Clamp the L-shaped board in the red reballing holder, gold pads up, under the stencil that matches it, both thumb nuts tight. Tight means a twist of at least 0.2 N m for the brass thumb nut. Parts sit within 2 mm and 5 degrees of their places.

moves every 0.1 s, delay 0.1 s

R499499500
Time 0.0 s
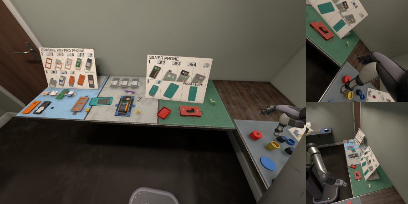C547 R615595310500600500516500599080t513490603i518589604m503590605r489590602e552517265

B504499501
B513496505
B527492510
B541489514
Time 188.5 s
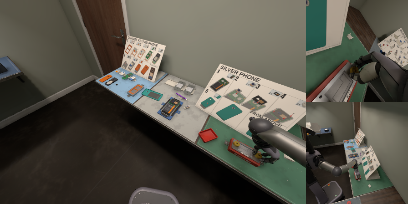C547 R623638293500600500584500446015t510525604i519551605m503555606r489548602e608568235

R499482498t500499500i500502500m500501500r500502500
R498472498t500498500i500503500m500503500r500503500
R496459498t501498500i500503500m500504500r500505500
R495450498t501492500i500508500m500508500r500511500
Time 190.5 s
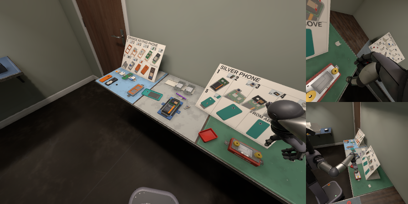C547 R619610290500600500584500445040t512513604i518565605m504566605r489566602e608565229

hold
hold
hold
hold
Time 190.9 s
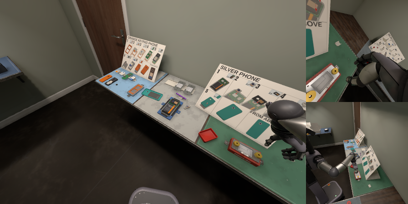C547 R619610290500600500584500445040t512513604i518565605m504566605r489566602e608565229

done
